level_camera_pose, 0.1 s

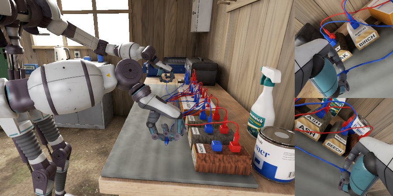R 64 328 498, 4 99 -14, 97 -7 -22, 0, tips 24 45 132, 27 71 135, 9 54 88. L 143 328 1278, 9 99 12, -100 9 5, 0, tips 24 -45 133, 28 -71 136, 9 -55 88. Base. Camera 377, 0 33 94, 100 0 0
R516582374504599486597493478000t500500500i500500500m500500500 L536582569509599512400509505000t500500500i500500500m500500500 B500500500

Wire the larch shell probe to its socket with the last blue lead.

R517574372509599494595489472000t500505498i501495498m500500498 L535574560515599503401515495000t501495498i501506497
